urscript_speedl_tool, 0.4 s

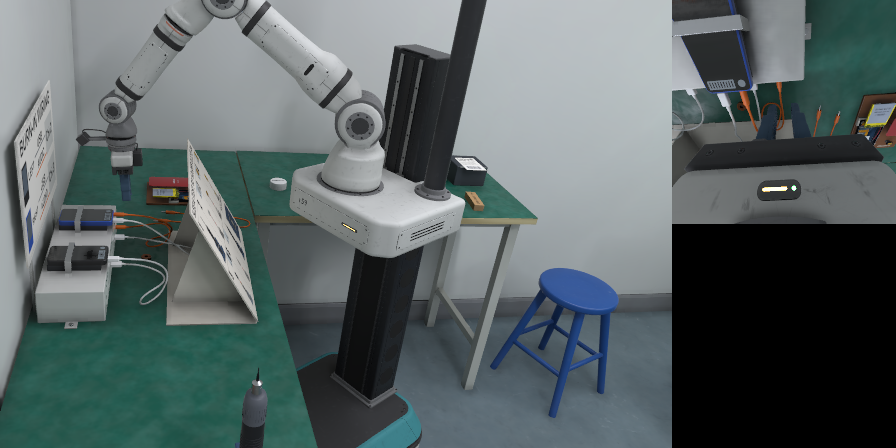R -435 703 1453, 7 100 1, -24 1 97, 20. Base. Camera 828, 6 44 89, 99 -13 0

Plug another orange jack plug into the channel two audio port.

speedl(in_tool([-0.143, 0.143, -0.029, 0.01, 0.07, 0.15]), a=5)
rq_move(196)
set_base([0.000, 0.000, 0.000])
